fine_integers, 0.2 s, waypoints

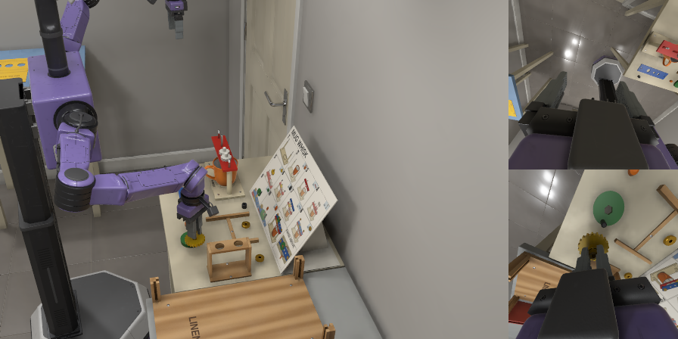R 345 -455 98, 0 0 -100, 81 58 0, 15. L 499 309 433, 0 0 -100, 0 -100 0, 94. Base. Camera 35 -1701 1227, 30 76 -57, 93 -35 3
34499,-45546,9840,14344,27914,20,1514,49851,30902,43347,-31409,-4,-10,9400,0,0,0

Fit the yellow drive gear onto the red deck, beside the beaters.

37756,-39547,12026,16838,26485,16,0,49925,30911,43312,-31412,-3,1,9400,-14,0,-6
